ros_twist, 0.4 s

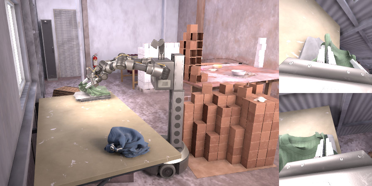R 856 -135 943, 77 21 -61, 35 -93 11, 6. L 794 39 940, 84 -1 -54, 30 -82 49, 7. Base. Camera 416 2156 1467, -7 -96 -27, -100 7 0

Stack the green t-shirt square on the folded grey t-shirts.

right_twist: {linear: {x: 0.043, y: 0.017, z: -0.055}, angular: {x: -0.07, y: -0.14, z: 0.01}}
right_gripper: {position: 0.004}
left_twist: {linear: {x: 0.044, y: 0.017, z: -0.057}, angular: {x: -0.01, y: -0.12, z: 0.06}}
left_gripper: {position: 0.005}
cmd_vel: {linear: {x: 0.000, y: 0.000}, angular: {z: 0.000}}
